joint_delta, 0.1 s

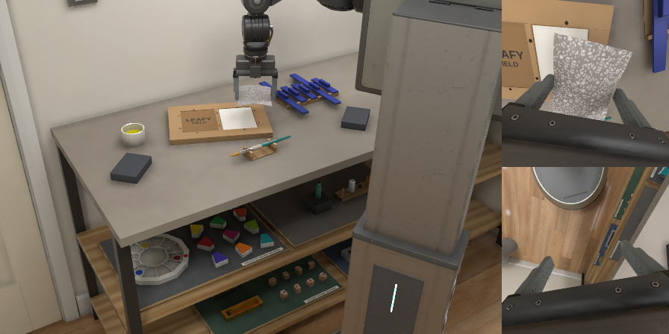R joints 101 -20 -125 113 -50 -4 -142, 314 41 945, 0 0 -100, 0 100 0, 110. L joints 87 21 122 107 61 -11 -7, 292 582 897, 0 0 -100, 47 -88 0, 97. Torso joints 845. Base. Camera -1079 -151 1661, 73 40 -55, 48 -88 0

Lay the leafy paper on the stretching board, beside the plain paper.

L487572487446516520498499 B500500500
